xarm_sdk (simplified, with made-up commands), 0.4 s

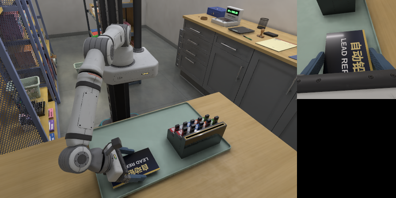R 712 -122 886, -6 79 -62, 100 6 -2, 99. Base. Camera 1066 -228 1460, -73 30 -61, 36 93 2
arm.set_servo_cartesian([712.0, -122.3, 886.5, -178.4, -51.9, 92.2])
arm.set_gripper_position(767)
base.move(0.0, 0.0, 0.0)

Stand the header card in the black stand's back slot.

arm.set_servo_cartesian([709.3, -97.3, 958.8, -184.2, -47.8, 103.1])
arm.set_gripper_position(741)
